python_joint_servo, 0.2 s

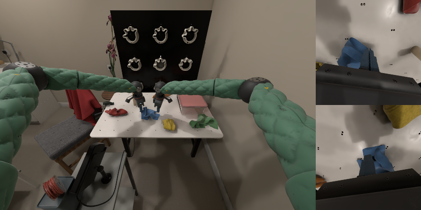R joints 89 21 -104 83 -88 70 164, 860 26 53, 2 8 -100, -98 21 0, 0. L joints 99 34 -119 90 -81 61 164, 865 164 53, 4 -8 -100, 92 39 0, 2. Torso joints 644. Base. Head 2 36. Camera 154 5 638, 80 3 -60, 4 -100 0
right.servo_j([1.557, 0.367, -1.823, 1.457, -1.540, 1.228, 2.869])
right.gripper.move(0.000)
left.servo_j([1.721, 0.596, -2.072, 1.564, -1.418, 1.065, 2.869])
left.gripper.move(0.002)
torso.move(0.644)
base.move(0.000, 0.000, 0.000)
head.move(0.035, 0.630)

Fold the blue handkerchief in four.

right.servo_j([1.548, 0.365, -1.829, 1.450, -1.552, 1.216, 2.867])
right.gripper.move(0.017)
left.servo_j([1.721, 0.596, -2.072, 1.563, -1.418, 1.066, 2.868])
left.gripper.move(0.003)
head.move(0.034, 0.628)
